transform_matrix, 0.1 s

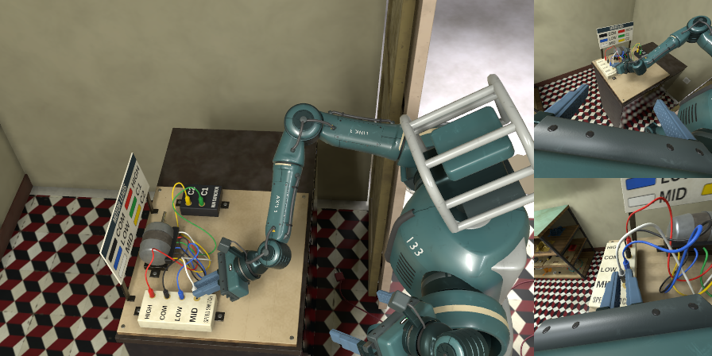R 584 25 74, 85 18 -49, 21 -98 1, 10. L 225 239 372, 67 -53 -52, -67 -74 -11, 110. Base. Camera 278 816 1398, 10 -65 -75, -99 -10 -5
right matrix: 0.479 0.211 0.852 0.584 0.114 -0.977 0.178 0.025 0.871 0.012 -0.492 0.074; gripper: 0.010
left matrix: 0.331 -0.666 0.668 0.225 -0.421 -0.738 -0.528 0.239 0.845 -0.107 -0.524 0.372; gripper: 0.110
base: 0.000 0.000 0.000

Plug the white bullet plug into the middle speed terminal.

right matrix: 0.479 0.211 0.852 0.584 0.114 -0.977 0.178 0.025 0.871 0.012 -0.492 0.069; gripper: 0.000
left matrix: 0.331 -0.666 0.668 0.225 -0.421 -0.738 -0.527 0.239 0.845 -0.107 -0.524 0.372
